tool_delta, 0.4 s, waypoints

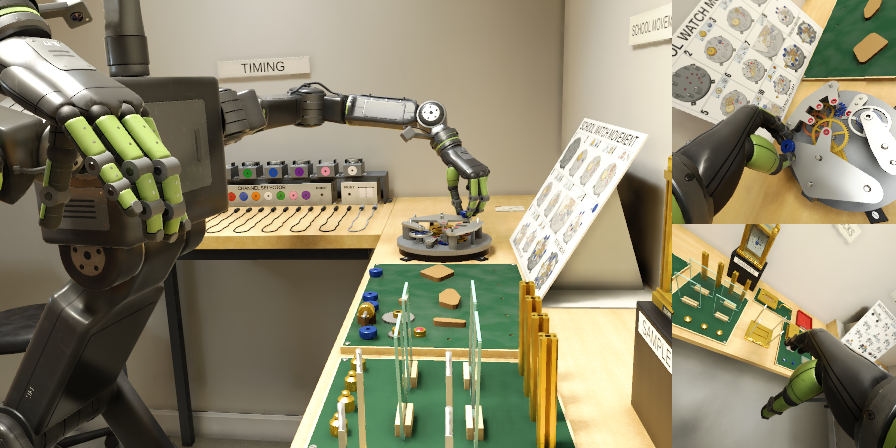R -178 90 472, 0 100 0, 93 0 -36, 96, tips 15 -12 123, 21 106 124, 4 106 125, -13 107 122, -28 104 102. L 268 277 1342, 0 100 0, -65 0 76, 16, tips 15 -31 125, 24 -62 126, 7 -63 125, -10 -43 56, -22 -42 51. Base. Camera 344, -1 21 98, 100 5 0

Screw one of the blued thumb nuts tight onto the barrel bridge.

R500500500 L499499500500500583485t501489496i499506498m500505498r500500500l500500500 B500500500
